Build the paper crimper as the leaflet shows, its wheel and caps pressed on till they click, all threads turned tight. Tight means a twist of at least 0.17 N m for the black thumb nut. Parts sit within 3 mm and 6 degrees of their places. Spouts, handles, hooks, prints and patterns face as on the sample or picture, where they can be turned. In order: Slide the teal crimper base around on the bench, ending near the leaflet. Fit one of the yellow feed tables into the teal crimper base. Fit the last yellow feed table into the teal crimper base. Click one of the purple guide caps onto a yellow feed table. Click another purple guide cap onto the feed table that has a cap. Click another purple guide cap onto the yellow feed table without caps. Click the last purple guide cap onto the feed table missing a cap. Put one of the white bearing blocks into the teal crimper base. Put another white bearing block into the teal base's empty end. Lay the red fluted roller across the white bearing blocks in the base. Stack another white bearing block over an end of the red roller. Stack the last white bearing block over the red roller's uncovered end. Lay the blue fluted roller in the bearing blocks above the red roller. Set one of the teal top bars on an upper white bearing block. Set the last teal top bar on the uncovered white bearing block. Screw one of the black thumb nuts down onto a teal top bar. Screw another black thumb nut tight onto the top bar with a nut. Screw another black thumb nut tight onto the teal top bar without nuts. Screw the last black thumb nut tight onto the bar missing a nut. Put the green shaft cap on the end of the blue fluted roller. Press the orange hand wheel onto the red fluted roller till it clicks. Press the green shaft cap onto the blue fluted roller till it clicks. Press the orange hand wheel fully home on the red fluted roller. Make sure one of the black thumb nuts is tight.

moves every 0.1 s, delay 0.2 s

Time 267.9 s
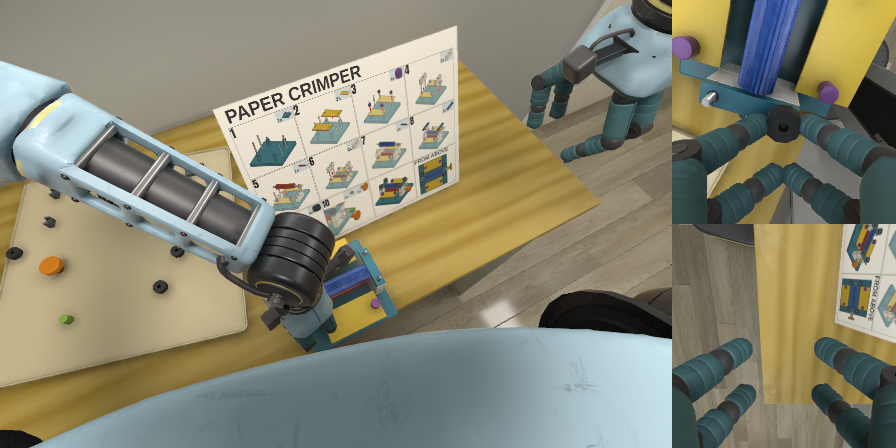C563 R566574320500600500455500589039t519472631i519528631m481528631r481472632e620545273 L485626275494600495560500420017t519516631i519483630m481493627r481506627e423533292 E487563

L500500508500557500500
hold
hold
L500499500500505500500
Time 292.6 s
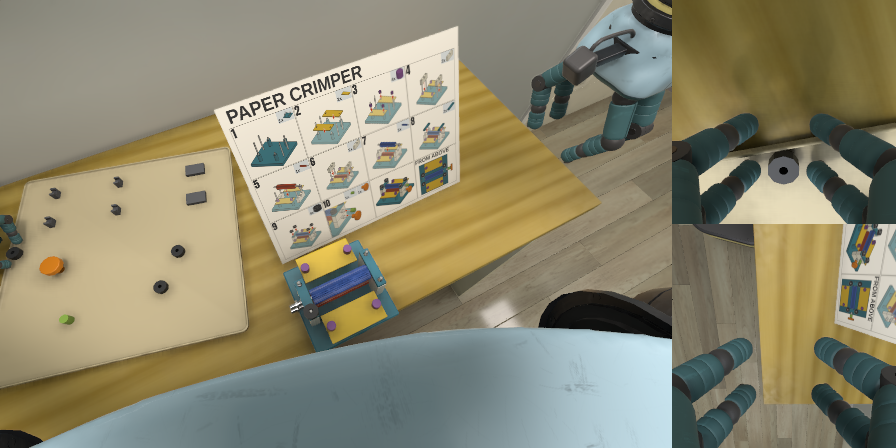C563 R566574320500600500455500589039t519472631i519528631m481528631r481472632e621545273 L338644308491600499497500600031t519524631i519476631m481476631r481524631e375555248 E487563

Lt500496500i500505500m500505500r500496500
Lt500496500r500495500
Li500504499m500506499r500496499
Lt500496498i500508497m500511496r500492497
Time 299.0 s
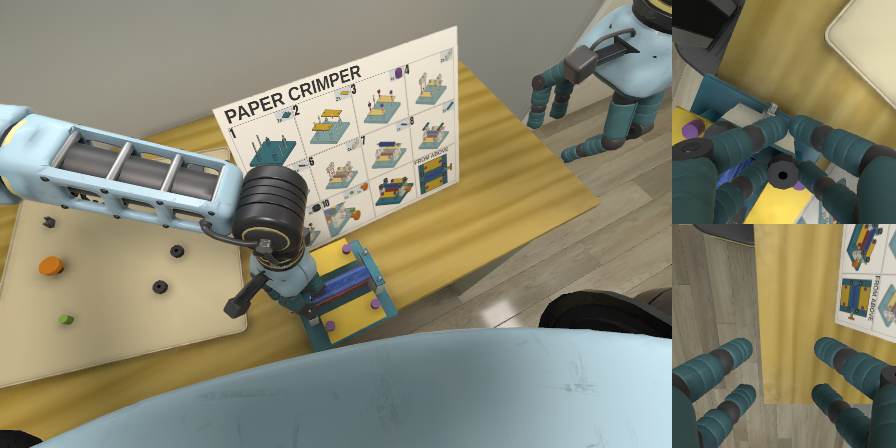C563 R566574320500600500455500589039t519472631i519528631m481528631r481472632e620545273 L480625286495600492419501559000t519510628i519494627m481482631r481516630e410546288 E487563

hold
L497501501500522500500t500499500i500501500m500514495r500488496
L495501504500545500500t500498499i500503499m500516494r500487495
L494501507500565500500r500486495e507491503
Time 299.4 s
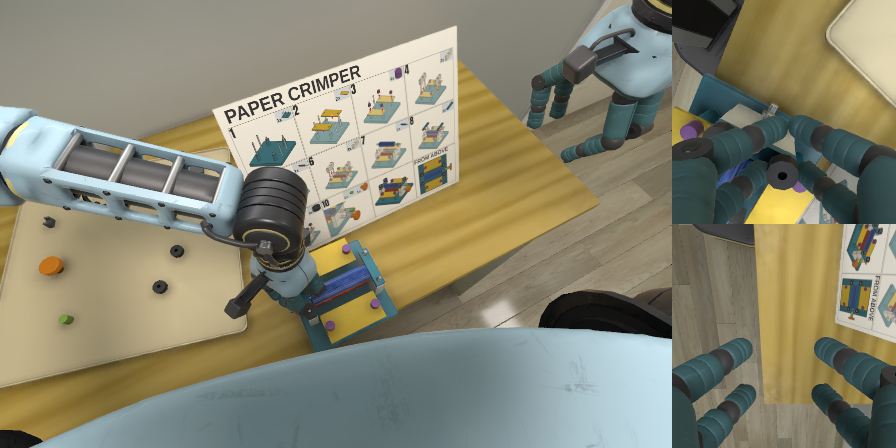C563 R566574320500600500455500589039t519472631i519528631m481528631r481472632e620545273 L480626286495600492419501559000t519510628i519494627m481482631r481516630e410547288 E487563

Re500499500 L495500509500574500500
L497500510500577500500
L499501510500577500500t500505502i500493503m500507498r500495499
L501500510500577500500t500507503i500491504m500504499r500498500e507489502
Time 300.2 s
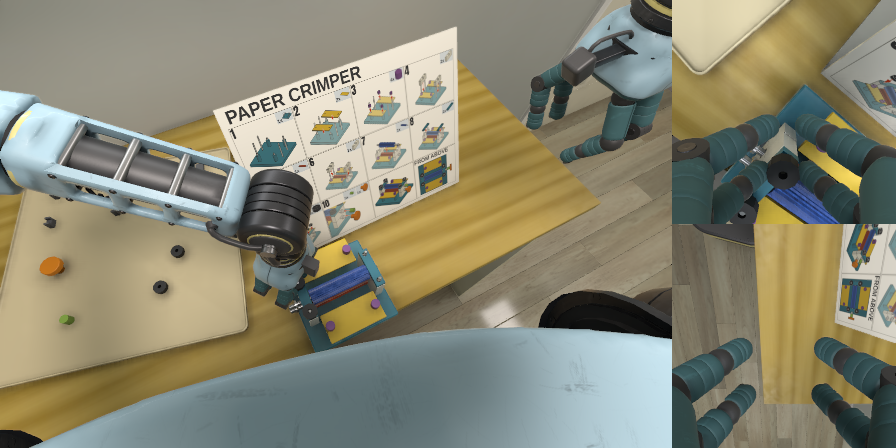C563 R566574320500600500455500589039t519472631i519528631m481528631r481472632e620545273 L479626292492600503551502586009t519515630i519489629m481482631r481517631e413542289 E487563

L509500502501577500500t500497499i500505498e503490500
L510500500501577500500t500499500i500502499e503490500
L510500498500577500500t500505502i500493502m500506498r500494498e503491500
L510500496500577500500t500507502i500491503m500503499r500497499e503492500
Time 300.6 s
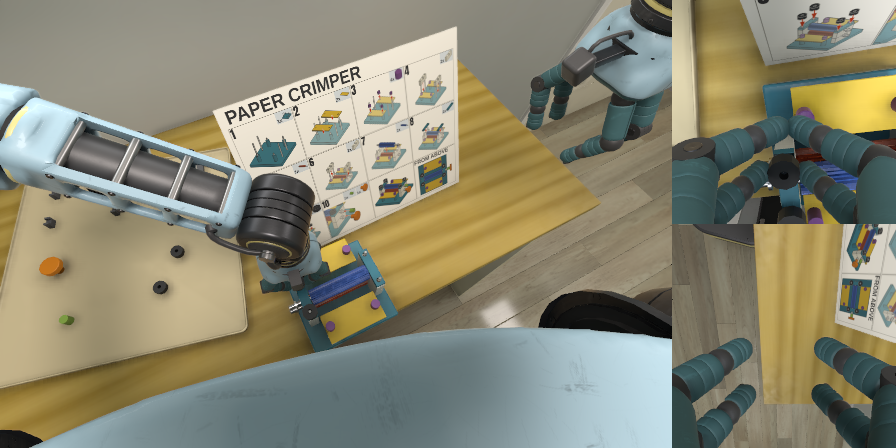C563 R566574320500600500455500589039t519472631i519528631m481528631r481472632e620545273 L482626293497600509598501521000t519509628i519496626m481483630r481517630e414540289 E487563

L509500494500577500500t500505503i500490505m500501501r500499501
L507500492500577499500m500502501r500498501
L506500490500578499500i500496502m500503501r500497501
L504499489500578499500m500504500
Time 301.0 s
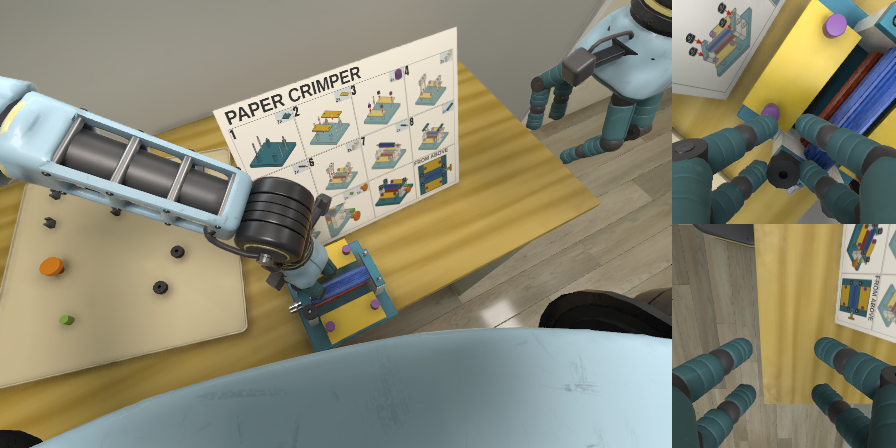C563 R566575320500600500455500589039t519472631i519528631m481528631r481472632e620545273 L485626292504600508582502443012t519515630i519487630m481482631r481518631e415537290 E487563

L502500489500574500500r500496500
L501500491500555500500m500505499r500496499
hold
Lm500506498r500495498
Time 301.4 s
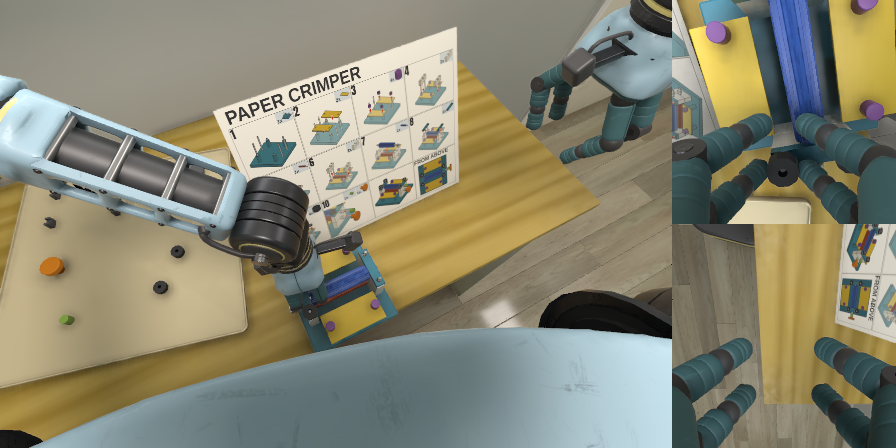C563 R566575320500600500455500589039t519472631i519528631m481528631r481472632e620545273 L487626290508600503516502401014t519515631i519485631m481482632r481517632e414536289 E487563

hold
Lm500507498
Lm500507498r500495498
Lt500506500i500495500m500502498r500500498
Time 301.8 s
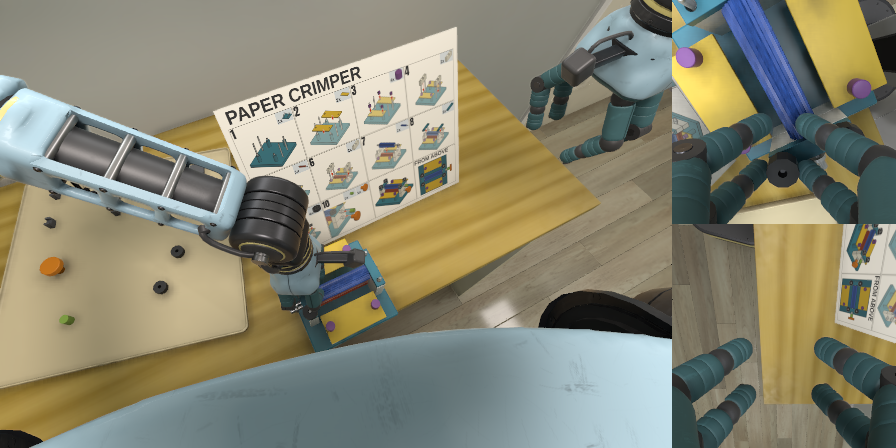C563 R566575320500600500455500589039t519472631i519528631m481528631r481472632e620545273 L487626289509600501497501400014t519515631i519484631m481482632r481517632e414536289 E487563

Lt500507500i500493500m500499498r500503498
Lm500498498r500504498
Lm500498498r500504499
Lm500498499r500503501
Lm500498500
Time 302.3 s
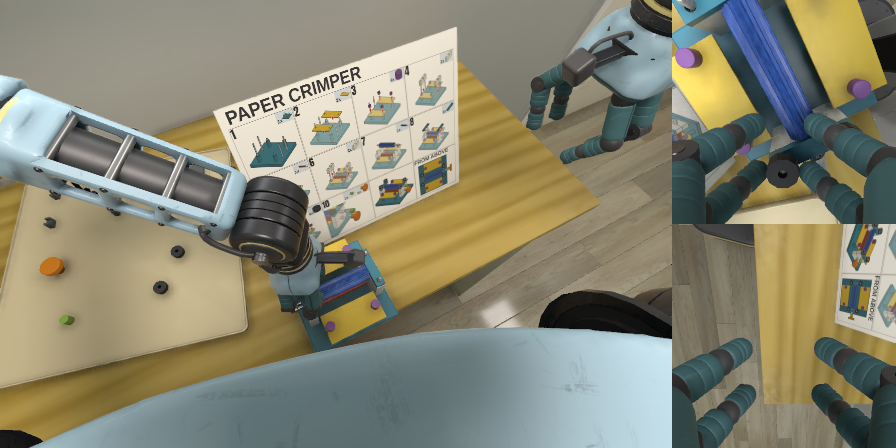C563 R566575320500600500455500589039t519472631i519528631m481528631r481472632e620545273 L487626289509600501497501400026t519521631i519479631m481481631r481519630e414536289 E487563

L499500500500497500500m500498501
L499499503499479500500
L499498507498457500500m500499501e501499500
L497498509499440500500
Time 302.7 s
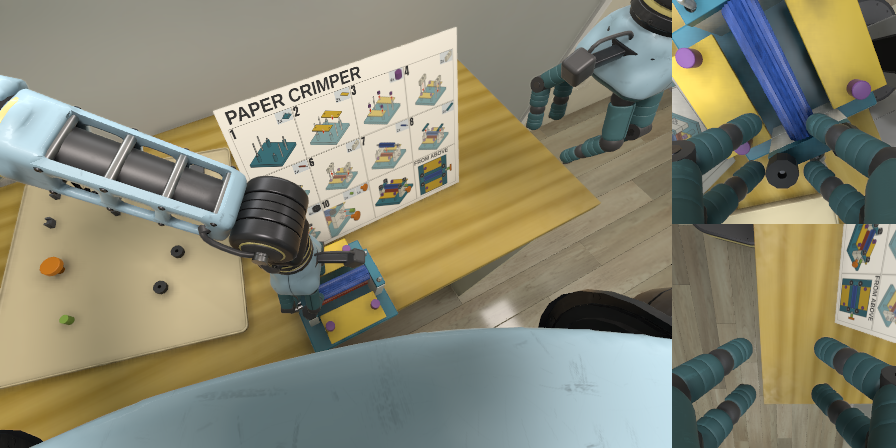C563 R566575320500600500455500589039t519472631i519528631m481528631r481472632e620545273 L487626289509600501498501400028t519522631i519478631m481478630r481522631e414536289 E487563

L496498509499431500500
L494499508500428500500
L492499506500427500500
L490500505500427501500
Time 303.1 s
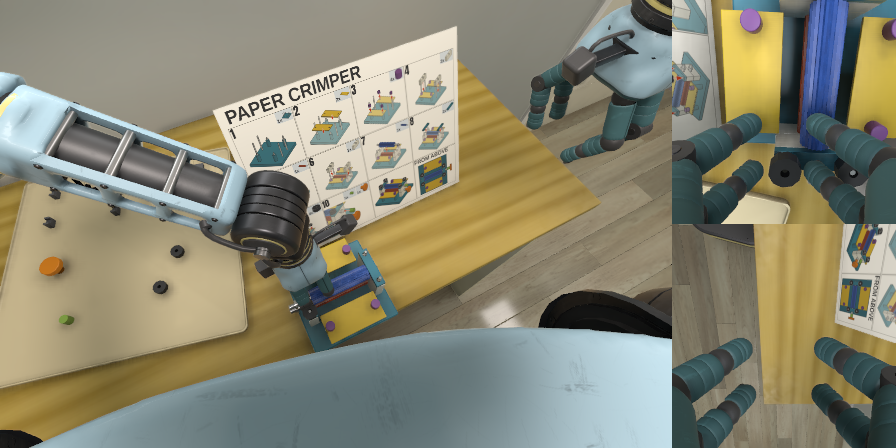C563 R566574320500600500455500589039t519472631i519528631m481528631r481472632e620545273 L486626292507600504555500417028t519522631i519478631m481477631r481522631e414536289 E487563

L489500503501427501500
L489500501501427501500e501503501
L488500499501426500500e499503500
L489500496501426500500
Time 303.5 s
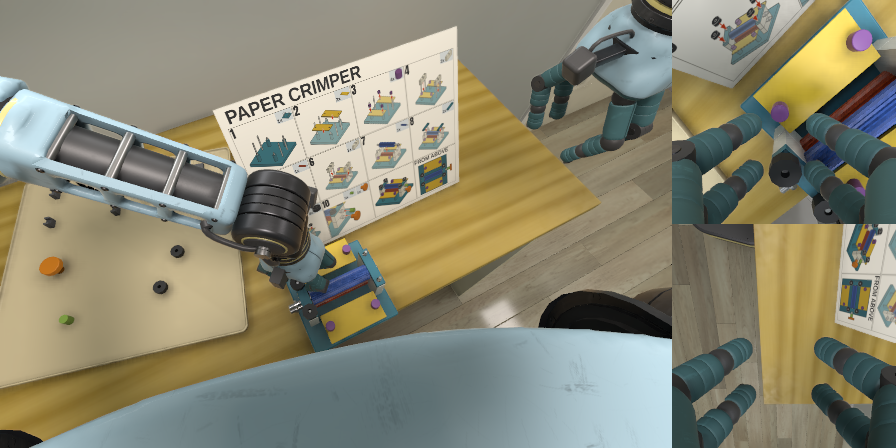C563 R566574320500600500455500589039t519472631i519528631m481528631r481472632e620545273 L484626293502600507595500470028t519522631i519478631m481477631r481522631e414537289 E487563

L489499494501426500500
L490499493500427500500
L492500492500427500500
L493500490500427500500e499506500
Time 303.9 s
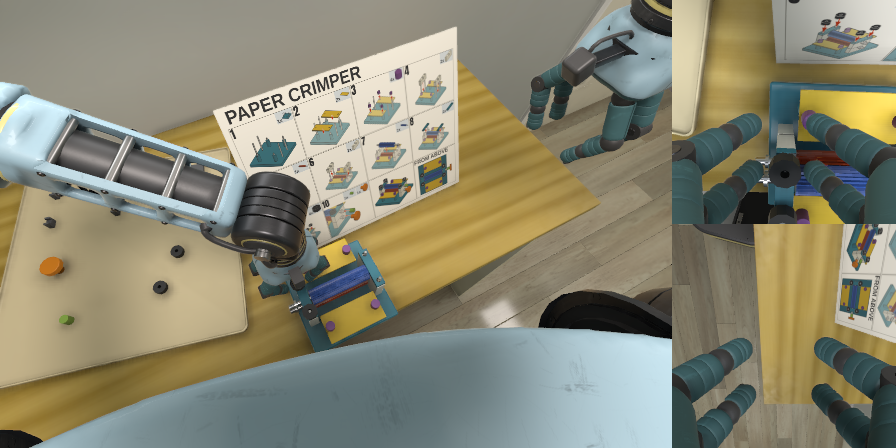C563 R566574320500600500455500589039t519472631i519528631m481528631r481472632e620545273 L480626293496600507584500555028t519522631i519478631m481477631r481522631e413539289 E487563

L495500489500427501500t500495500i500505500m500505500r500495500
L497500488500427501500
L499501488500430501500t500495500i500505500m500505500r500495500
L500501490500446500500t500498499i500502499m500502499r500498499
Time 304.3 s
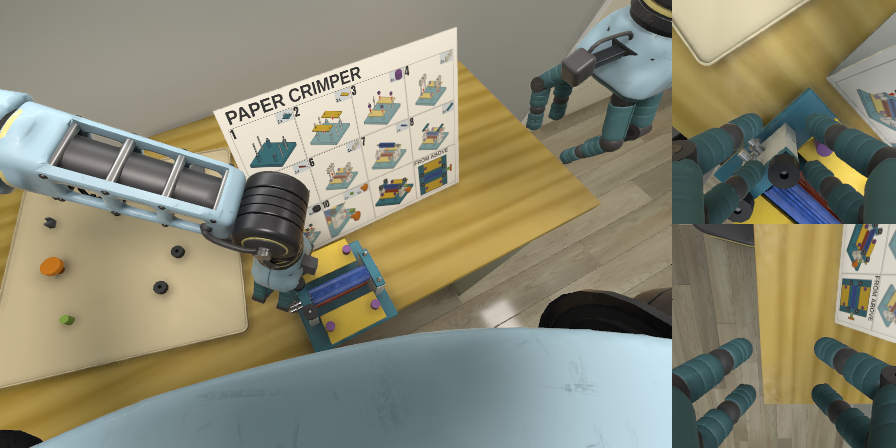C563 R566575320500600500455500589039t519472631i519528631m481528631r481472632e620545273 L478626290492600502521500598024t519520631i519479631m481479631r481520631e412541289 E487563

L500501494500469500500t500496499i500507498m500507498r500493498
L499500500500505500500t500492497i500512495m500512495r500487495
L498500505500536500500t500491496i500515494m500516494r500484494
L499500508500558500500i500511496r500484494
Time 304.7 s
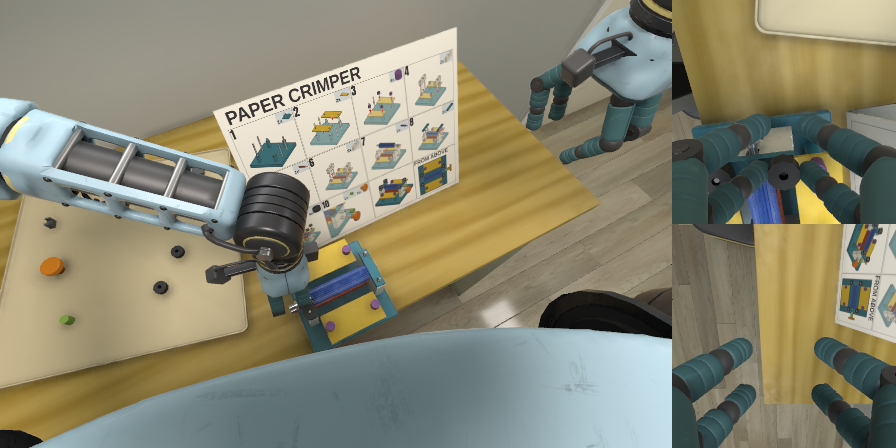C563 R566575320500600500455500589039t519472631i519528631m481528631r481472632e620545273 L478626288492600497468500595014t519515630i519485630m481482631r481518631e411544289 E487563

L500500509500569500500t500497499i500505498e505490501
L502500509500573500500e505489501
L504499508500574500500t500507504i500489505m500501501r500499501e505489501
L506499507500574500500e502491500
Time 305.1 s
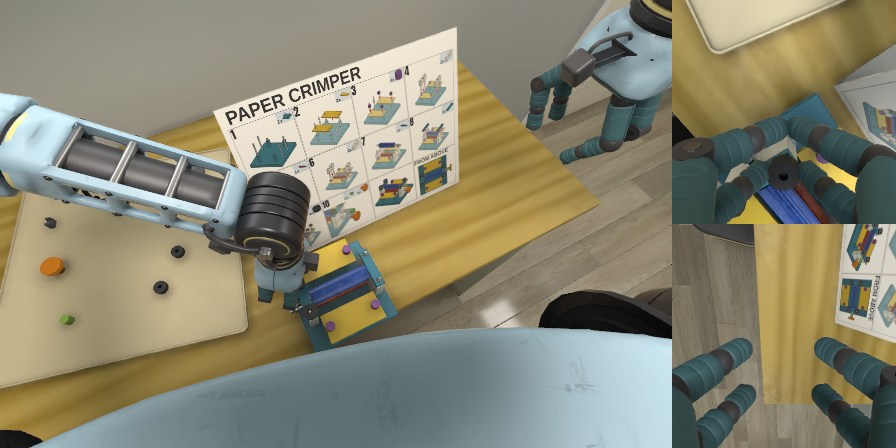C563 R566575320500600500455500589039t519472631i519528631m481528631r481472632e620545273 L478626290492600502524500597000t519509628i519495626m481483630r481517631e412542289 E487563

L507500506500574499500m500502501r500498500e504492500
L509500504500574499500m500503500
L510500502500574499500m500503500r500496499
L510500500500574500500r500495499
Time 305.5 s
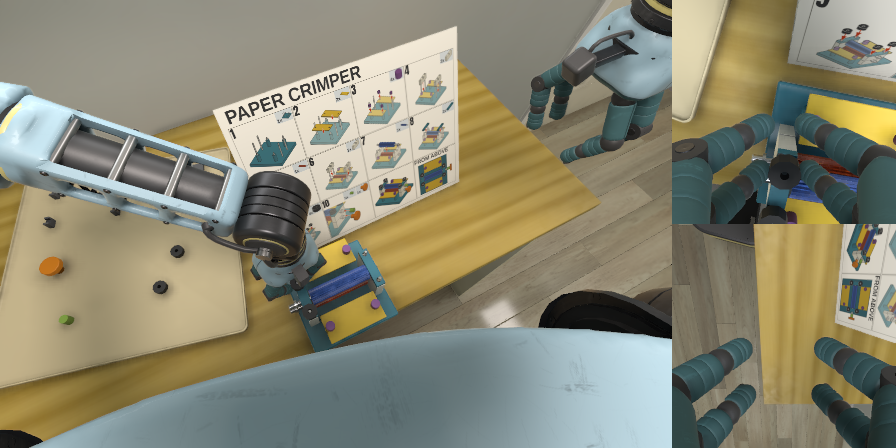C563 R566574320500600500455500589039t519472631i519528631m481528631r481472632e620545273 L480626293496600507586500551013t519515631i519485631m481483632r481518632e413539289 E487563

L510500498501574500500m500504499
L510500496500574500500r500494499
L509500493500575499500m500505499
L507500492500575499500e500495499
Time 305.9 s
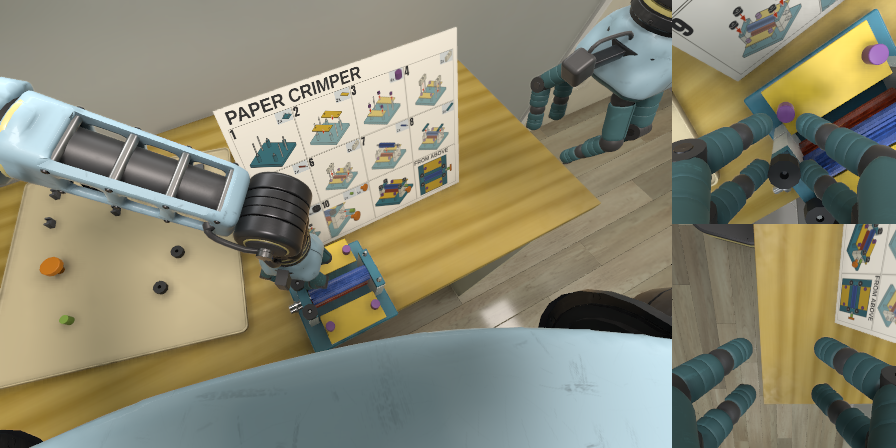C563 R566575320500600500455500589039t519472631i519528631m481528631r481472632e620545273 L484626293501600508597500475014t519515631i519485631m481483632r481518632e414537289 E487563

L506500490500574499500m500505498r500494498e500495499
L504500489500574499500m500506498r500493498e503495500
L502500489500570500500e500497500
L500500491500552500500r500493497e499499500
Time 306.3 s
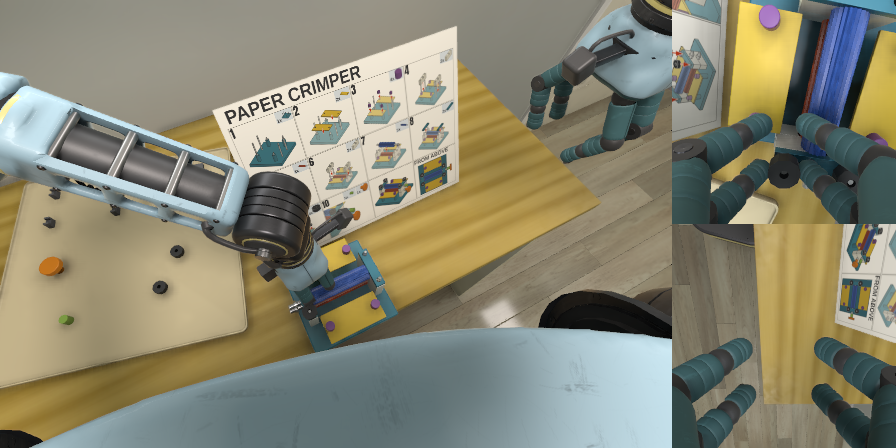C563 R566574320500600500455500589039t519472631i519528631m481528631r481472632e620545273 L486626291507600504550500413014t519515631i519485631m481483632r481517632e415536289 E487563

L499500494500531500500m500507498
Lm500507497r500492497
Lm500508497
hold
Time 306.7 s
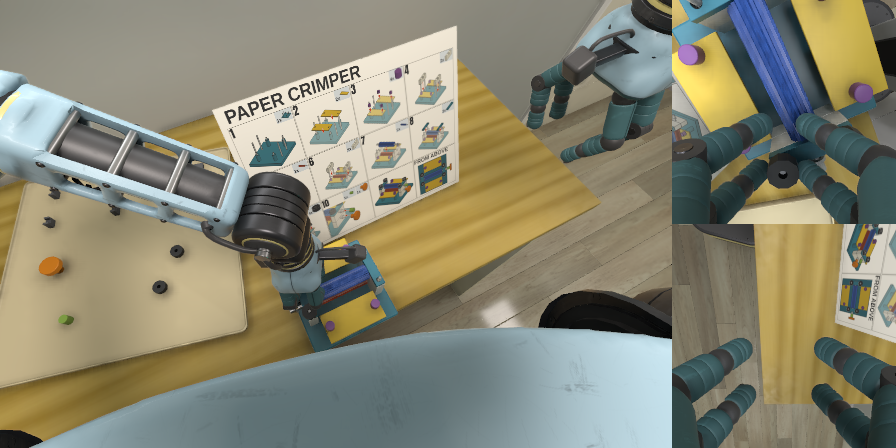C563 R566574320500600500455500589039t519472631i519528631m481528631r481472632e620545273 L487626289508600500499500400014t519515631i519485631m481482632r481517631e415535289 E487563

Lm500508497r500492497
Lt500506500i500494500m500503498r500498498
L499499500500498500500t500507500i500493500m500501498r500500498
L499499500500493500500m500500498r500501498
L499498503500473500500m500499498r500501498
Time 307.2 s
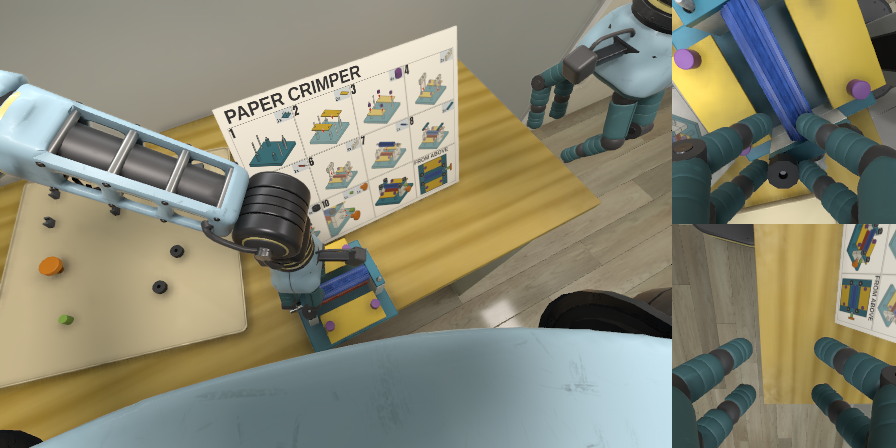C563 R566574320500600500455500589039t519472631i519528631m481528631r481472632e620545273 L487626289508600500496500400015t519516631i519484631m481482631r481517631e415535289 E487563

L498498506500450500500m500499499r500501499
L496498508500432500500m500498500r500502500
L494499509501423500500m500497501r500503501e499500500
L492499508501420500500r500503502
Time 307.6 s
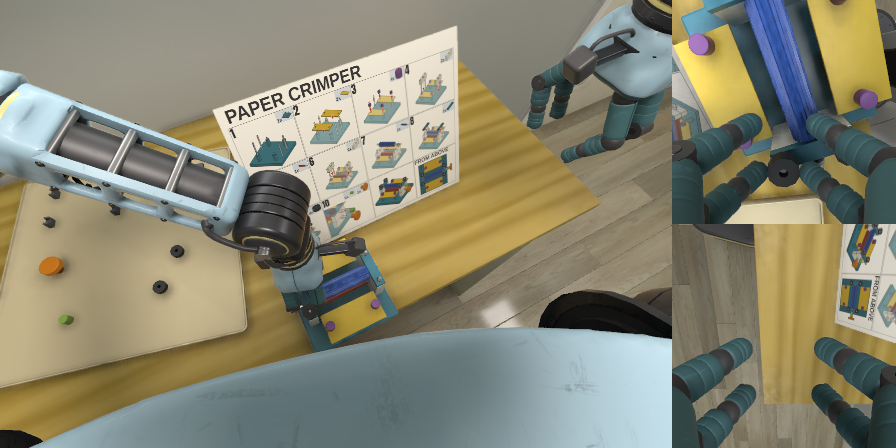C563 R566574320500600500455500589039t519472631i519528631m481528631r481472632e620545273 L487626290508600501518500402028t519522631i519478631m481481629r481519629e415535289 E487563

L490499506501419500500m500498501
L489499504501419500500
L487500501501419500500e498504500
L487500499501419500500e498504500
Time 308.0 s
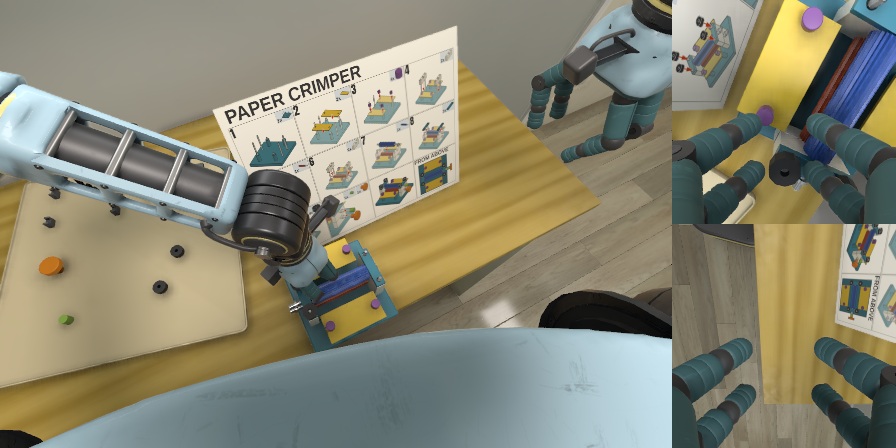C563 R566574320500600500455500589039t519472631i519528631m481528631r481472632e620545273 L485625293504600507585500447028t519522631i519478631m481478630r481522631e414536289 E487563

L488500496501419500500e498505500
L489500494500418500500e497506500
L490499492500418500500
L492499490500418500500
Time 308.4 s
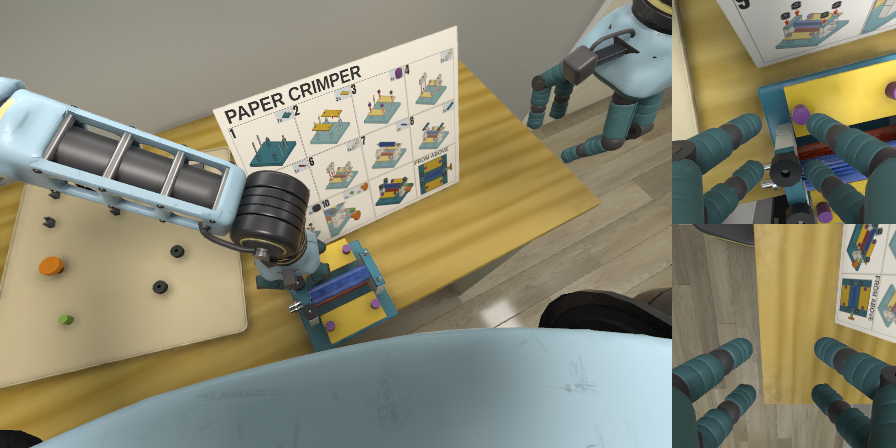C563 R566574320500600500455500589039t519472631i519528631m481528631r481472632e620545273 L481625293498600508595500530028t519522631i519478631m481478631r481523631e413537289 E487563

L493500488500419501500t500494500i500505500m500504501r500494500
L496501487500419501500
L498501487500422501500t500494500i500505500m500505500r500494500e497510500
L500501490500441500500t500498499i500502499m500502499r500497499e498506500
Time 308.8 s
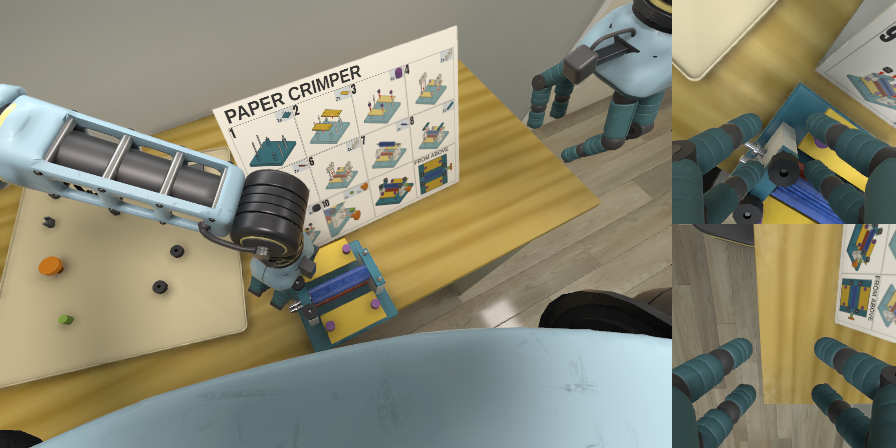C563 R566574320500600500455500589039t519472631i519528631m481528631r481472632e620545273 L479625291493600504548500588028t519522631i519478631m481478631r481522631e412540289 E487563

L500501494500466500500t500496498i500506497m500506497r500493497
L499500500500506500500t500499500i500502500m500503500r500497499
L498500505500541500500t500500501m500504500
L499500509500566500500r500497500
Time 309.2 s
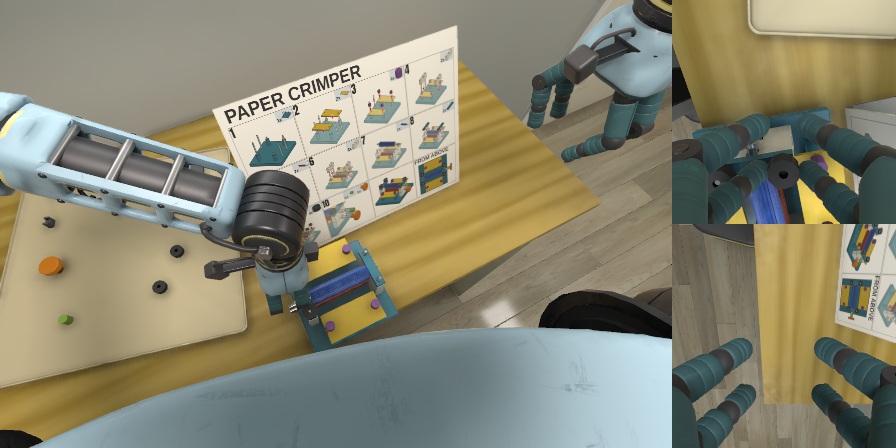C563 R566574320500600500455500589039t519472631i519528631m481528631r481472632e620545273 L478626288492600498471500596015t519515631i519484630m481482631r481518631e411542289 E487563

L501500510500577500500m500505500r500496500
L504500510500581500500e505490501
L506500509500582500500m500505499r500495499e505489501
L508500507500583500500e506489501
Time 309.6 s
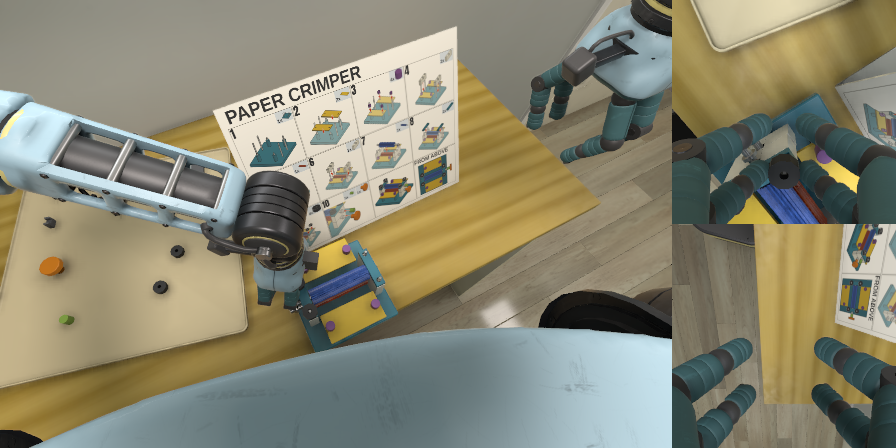C563 R566574320500600500455500589039t519472631i519528631m481528631r481472632e620545273 L478626290492600502523500597014t519515631i519484631m481483632r481518632e412541289 E487563

L509500505500583500500r500494498
L511500503500583500500m500505498
L511500500500583499500r500493498
L511500497500584499500m500506498
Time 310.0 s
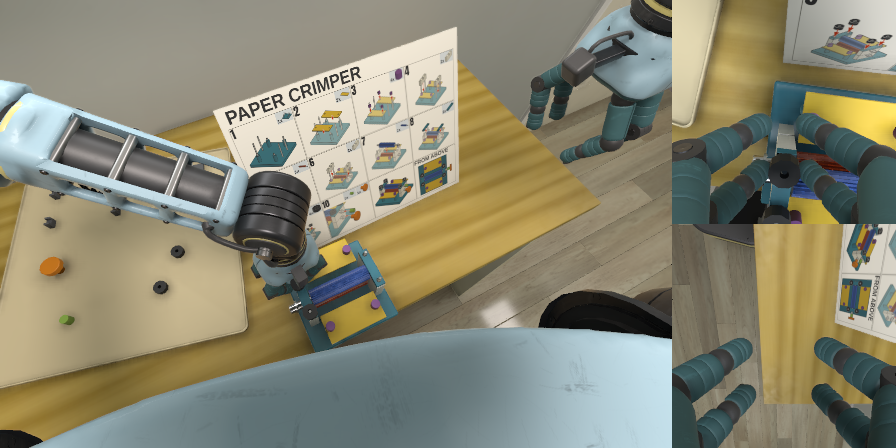C563 R566575320500600500455500589039t519472631i519528631m481528631r481472632e620545273 L480626293496600507589501545014t519515632i519484631m481483632r481518632e414538289 E487563

L510500494500584499500r500493498e501494499
L509500492500584499500e504494500
L508500490500583499500m500507498r500492498
L505499488500583499500r500492497
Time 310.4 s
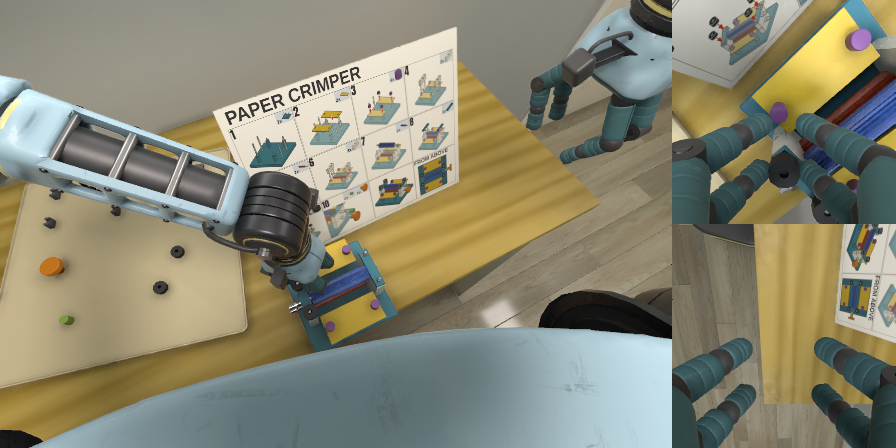C563 R566575320500600500455500589039t519472631i519528631m481528631r481472632e620545273 L484626293503600507591500459014t519515632i519484631m481483632r481518632e414537289 E487563

L503499488500579499500r500491497
L501499490500559499500m500507497
Lm500508497r500491497
L499500497500515500500
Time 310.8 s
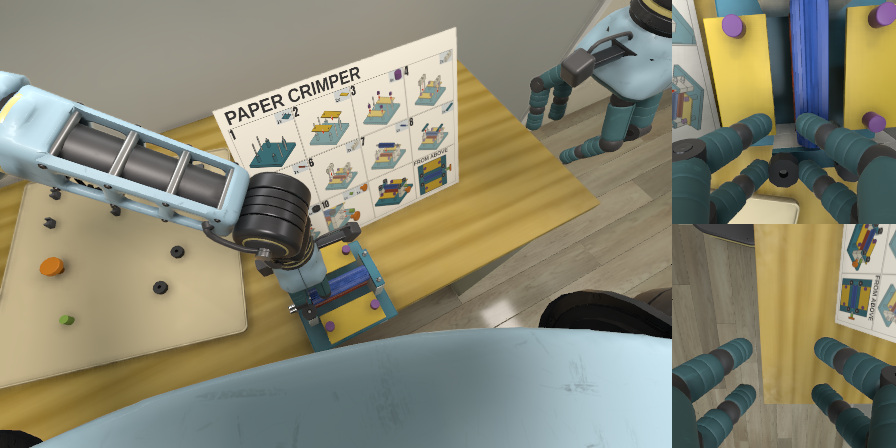C563 R566575320500600500455500589039t519472631i519528631m481528631r481472632e620545273 L487626290508600502526500404014t519515632i519484631m481483632r481517632e415535289 E487563

Lm500509497
hold
Lm500509497r500490496
Lt500506499i500495500m500504497r500496496
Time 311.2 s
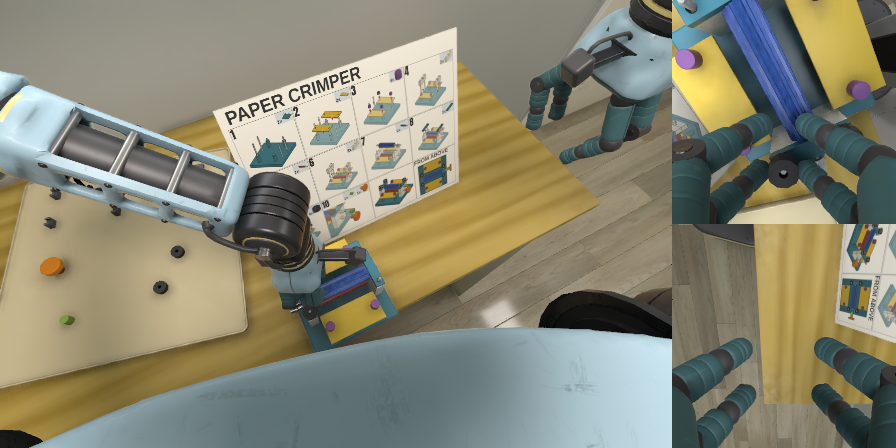C563 R566575320500600500455500589039t519472631i519528631m481528631r481472632e620545273 L487626289508600499497500400014t519515632i519484631m481483631r481517632e415536289 E487563

L499499499500498500500t500507500i500493500m500501498r500498497
L499499500500493500500m500500498r500499497
L498498503500473500500m500500498r500499498
L497498506501451500500m500499499r500500499
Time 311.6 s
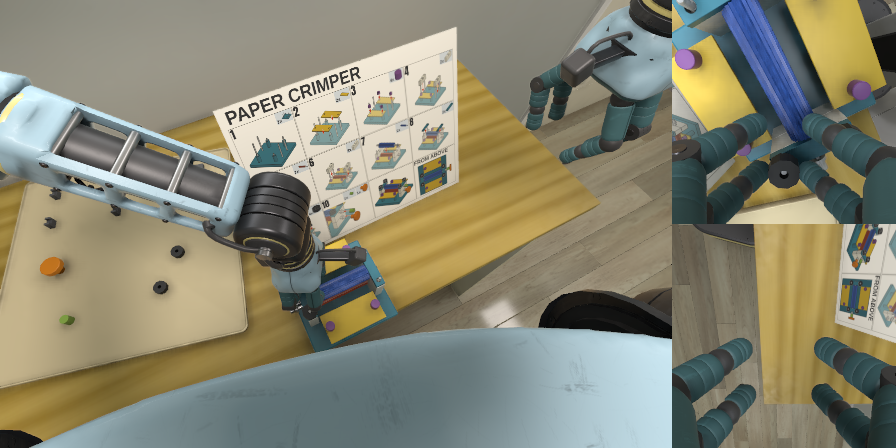C563 R566575320500600500455500589039t519472631i519528631m481528631r481472632e620545273 L487627289508600499497500400024t519521631i519480631m481482630r481518630e415536289 E487563

L496498508501434500500r500501500e499498499
L494499508501425500500m500498500r500501500e501499500
L493499508500422500500m500498501r500501501
L491499507500420500500m500497502r500501501
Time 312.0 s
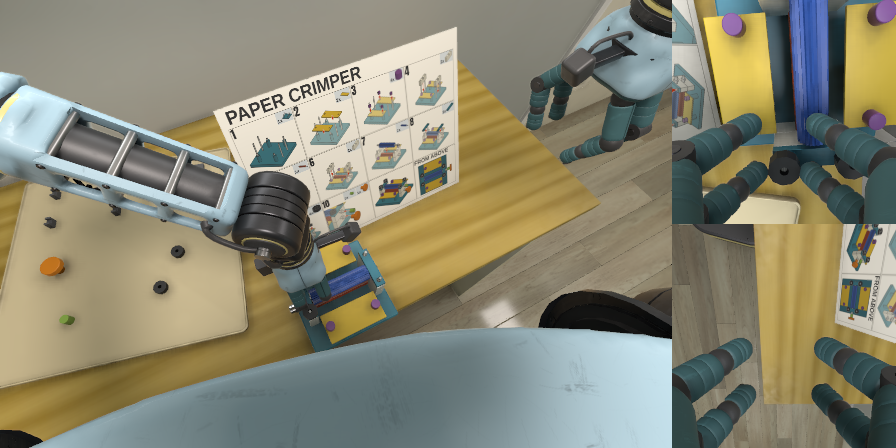C563 R566575320500600500455500589039t519472631i519528631m481528631r481472632e620545273 L487626291507600503536500407028t519522631i519478631m481481629r481519629e415536289 E487563

L489500504500420500500r500502502
L488500502501420500500r500502501e499504500
L487500499501420500500e500504500
L488499496501420501500r500501500e498504500
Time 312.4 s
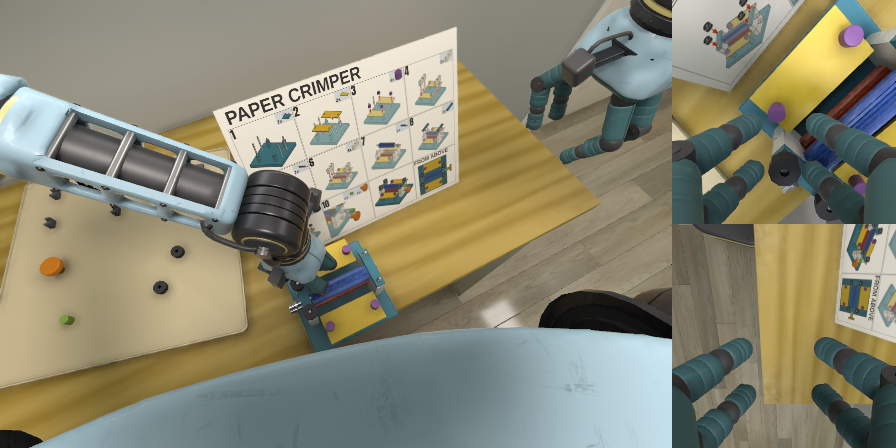C563 R566575320500600500455500589039t519472631i519528631m481528631r481472632e620545273 L484626293502600507597500474028t519522631i519477631m481478631r481521631e414536289 E487563

L488499494500420501500e497506500
L490500492500420500500e498507500
L491500490500420500500
L493500489500420501500t500494500i500505500m500506500r500495500
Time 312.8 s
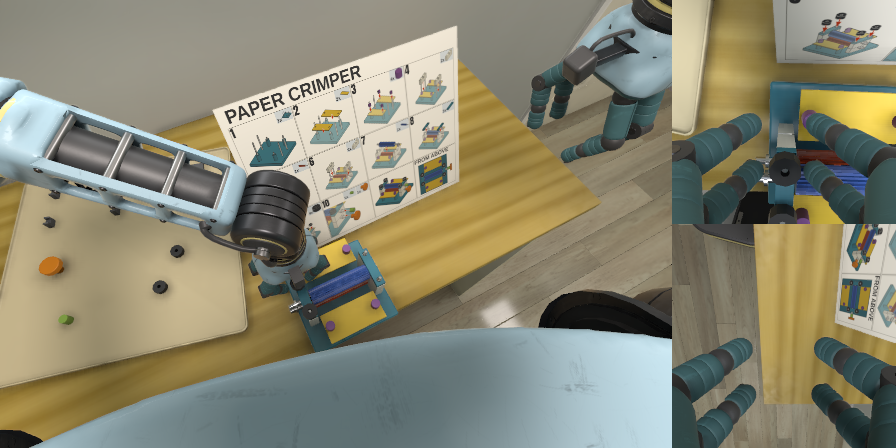C563 R566574320500600500455500589039t519472631i519528631m481528631r481472632e620545273 L480625293495600506583500556028t519522631i519477631m481478631r481522631e413537289 E487563

L496500488500421501500
L498500488500424501500i500505500m500506500
L499501490500442501500t500498499i500502499m500502499
L499501494500467500500t500496498i500506498m500507497r500494498
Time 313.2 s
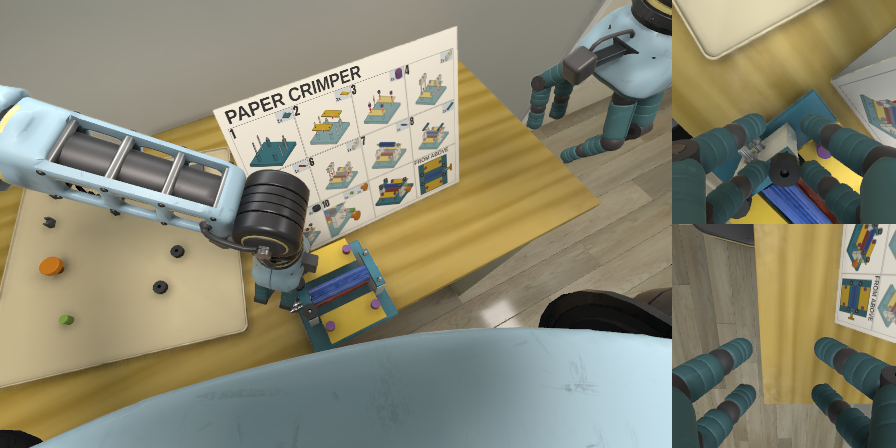C563 R566574320500600500455500589039t519472631i519528631m481528631r481472632e620545273 L478626290492600501513500599020t519517631i519481631m481482631r481519631e412540289 E487563

L499501500500506500500t500492497i500511496m500513495r500488496
L499500505500540500500t500491497i500514495m500516494r500484494e504493501
L500500509500564500500e504490501
L502500510500575500500t500506502i500493503m500501500r500498500e505489501
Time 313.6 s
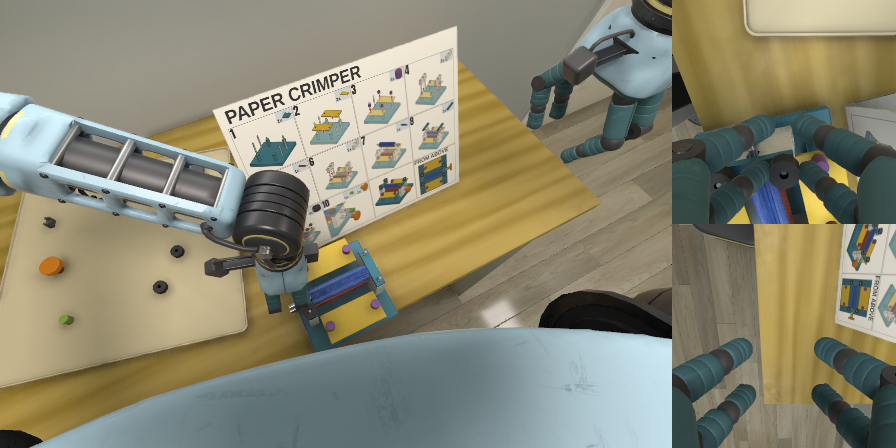C563 R566574320500600500455500589039t519472631i519528631m481528631r481472632e620545273 L478626288492600498483500599006t519511629i519489629m481483631r481517631e412542289 E487563

L504500510500580500500e505491501
L507500508500581500500i500491504e505491501
L508500507500582500500m500503500r500496500e502492500
L510500505500582499500e503493500
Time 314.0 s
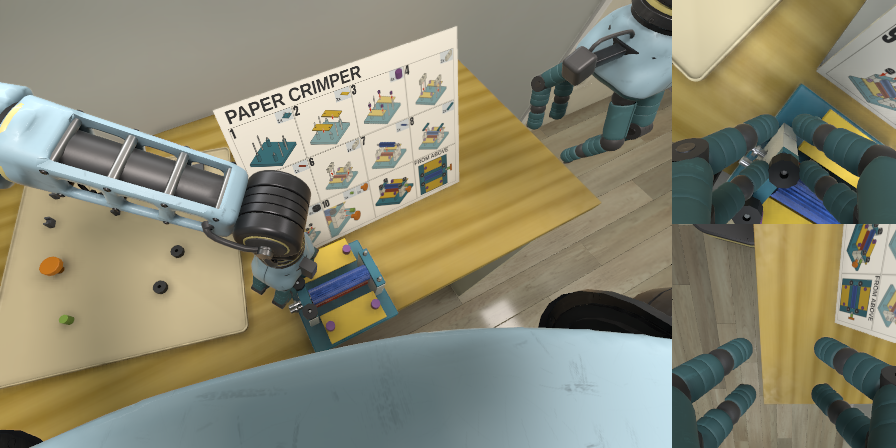C563 R566574320500600500455500589039t519472631i519528631m481528631r481472632e620545273 L479626292493600504557501582011t519514630i519487630m481483631r481518631e413539289 E487563

L511499502500582499500r500495500e503493500
L511500499500581499500m500504500
L511500497500581499500r500495499
L510500494500581499500m500505499r500494498
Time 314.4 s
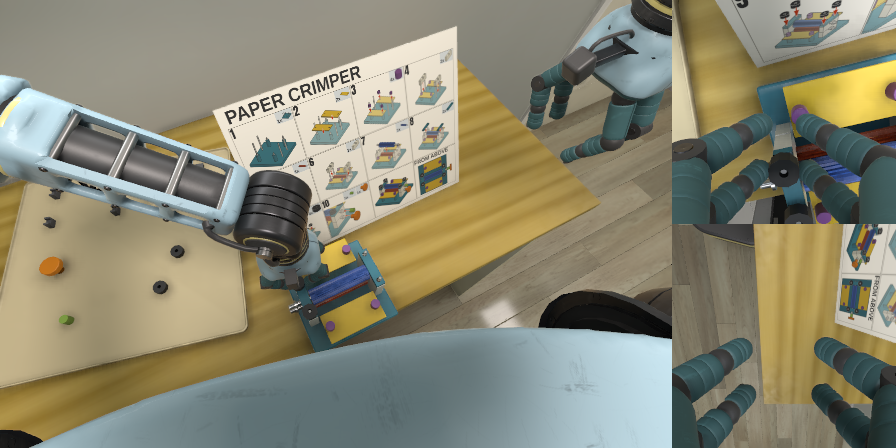C563 R566574320500600500455500589039t519472631i519528631m481528631r481472632e620545273 L482626294498600507598501520014t519515631i519485631m481482632r481518632e414537289 E487563

L509500492500582499500
L507500490500582499500m500505498
L505500489500582499500m500506498r500494498e503496500
L503500488500578499500
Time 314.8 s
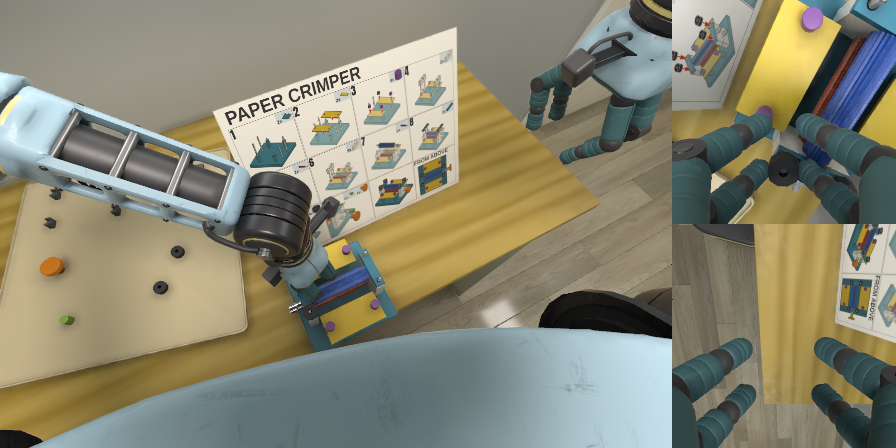C563 R566575320500600500455500589039t519472631i519528631m481528631r481472632e620545273 L485626292505600506579500439014t519515631i519485631m481482632r481517632e415536289 E487563

L501500491500557499500r500493498
L500500494500534499500m500507498r500493497
L499500497m500507497
Lm500508497r500493497
